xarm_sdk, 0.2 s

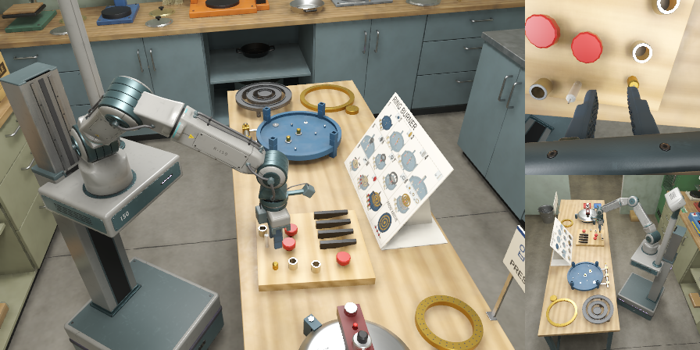R 649 5 105, 0 0 -100, 71 -70 0, 31. Base. Camera 1044 -694 922, -41 68 -60, 87 49 -5
arm.set_servo_cartesian([648.6, 4.6, 105.0, -179.9, 0.0, 45.2])
arm.set_gripper_position(236)
base.move(0.0, 0.0, 0.0)

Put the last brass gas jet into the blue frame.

arm.set_servo_cartesian([660.6, -22.9, 86.9, -179.9, 0.0, 49.2])
